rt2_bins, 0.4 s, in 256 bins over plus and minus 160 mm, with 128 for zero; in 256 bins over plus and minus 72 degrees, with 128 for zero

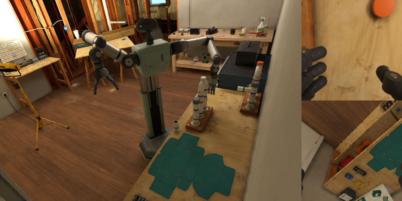R 403 -496 545, 16 -1 -99, 14 99 1, 126, tips 0 -75 145, 23 74 147, 0 74 147, -23 74 147. L 340 467 155, -1 0 -100, -57 82 0, 67, tips 0 43 145, 23 -41 146, 0 -42 146, -23 -42 146. Base. Camera 1491 -581 1102, -79 28 -55, 41 90 -13

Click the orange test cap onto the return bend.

0 129 128 128 128 128 128 0 128 128 128 128 128 128 128 128 128 128 128 128 62 130 69 129 127 127 117 128 128 128 128 128 128 128 128 128 128 128 128 128 128 128
